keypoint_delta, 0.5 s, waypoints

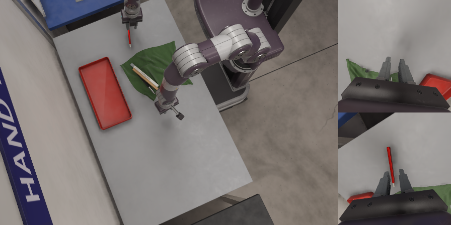R -203 1391 752, -15 99 -2, 97 15 19, 27. L -25 1384 329, 1 100 0, -86 1 -52, 24. Base. Camera 1462, -1 98 22, 100 1 0

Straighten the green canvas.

R492497471509503497509499502 L473504525502500498496500506 B500500500
